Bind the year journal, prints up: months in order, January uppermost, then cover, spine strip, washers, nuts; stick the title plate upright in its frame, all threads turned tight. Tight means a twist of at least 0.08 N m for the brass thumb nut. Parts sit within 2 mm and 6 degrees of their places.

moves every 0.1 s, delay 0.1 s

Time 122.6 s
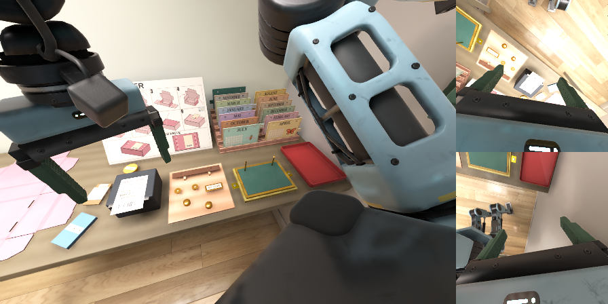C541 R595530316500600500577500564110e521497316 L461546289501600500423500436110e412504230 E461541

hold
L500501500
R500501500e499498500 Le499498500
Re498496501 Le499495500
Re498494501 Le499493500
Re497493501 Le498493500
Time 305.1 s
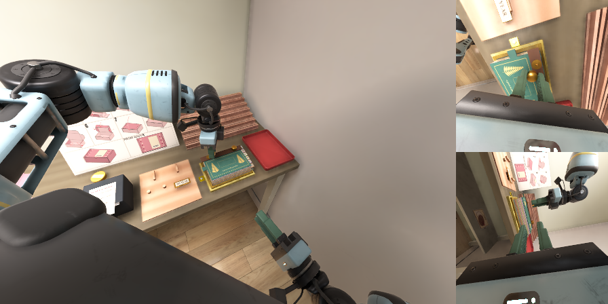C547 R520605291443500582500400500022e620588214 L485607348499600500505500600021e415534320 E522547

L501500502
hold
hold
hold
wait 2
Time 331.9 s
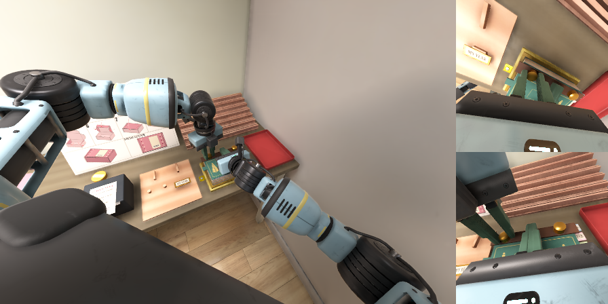C547 R493610358459536584590500544000e571593259 L480612350500600500581499559020e412538321 E522547

L501502501499554501500e501498500
L501502501499554501500
L501502501499554500500
L501502501499554500500
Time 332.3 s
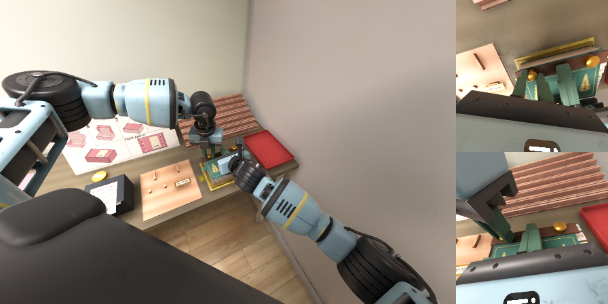C547 R493611358459536584590500544000e571593259 L480612350500600500599500485021e412538321 E522547

L501502502500554500500
L502502502500553500500e500499500
L502502502500553500500
L502502501499554500500
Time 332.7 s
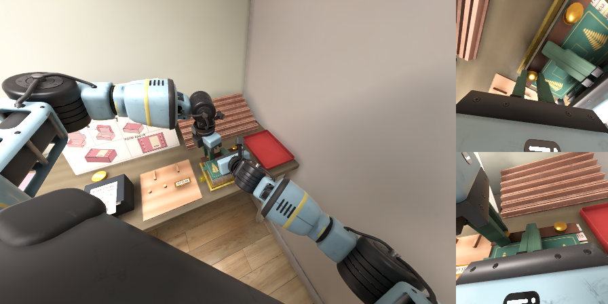C547 R493611358459536584590500544000e571593259 L480612350500600501560501420021e412539321 E522547

L502502501499554500500
L502502501499554500500e500500500
L502502500499554500500
L501502500499554500500
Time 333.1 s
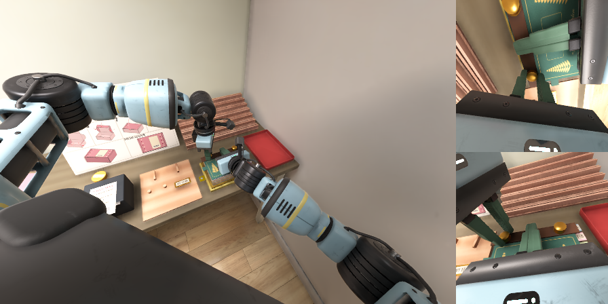C547 R493611358459536584590500544000e571593259 L480612350500600501487501401022e412539321 E522547

L500502500499550501500
L500502501500532501500
L500502501499513500500
hold
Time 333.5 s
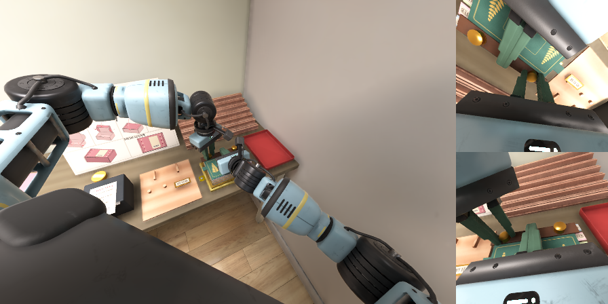C547 R493611358459536584590500544000e571593259 L481612350500600501436501423020e412540321 E522547

hold
L500504501
L500506501
L500510501
L500514501e503502501
L500519501
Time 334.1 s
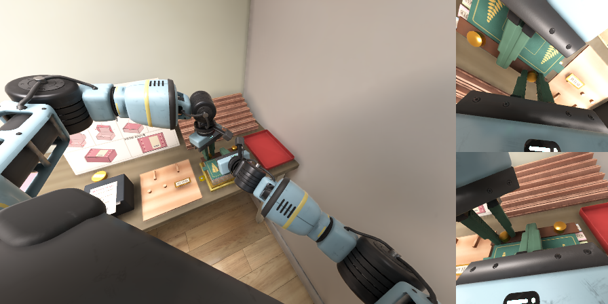C547 R493611358459536584590500544000e571593259 L481612350500600500435501424020e412540321 E522547

L500522501499503500500
L499521501499513500500
L499521501499523500500
L499521502499528500500
